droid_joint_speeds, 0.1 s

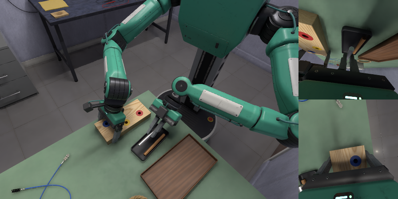R joints 61 14 -63 78 -139 91 61, 719 -58 18, 32 -5 -95, -16 -99 0, 100. L joints 66 34 -84 114 -156 81 -100, 624 93 55, 71 -3 -70, 4 100 0, 11. Torso joints 585. Camera 890 259 617, -52 -38 -76, -65 76 7

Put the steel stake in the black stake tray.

[0.00, 0.00, 0.00, 0.00, 0.00, 0.00, 0.00, 0.18, -0.10, -0.02, -0.07, -0.10, -0.14, -0.11, 0.05, 1.00, 0.000]
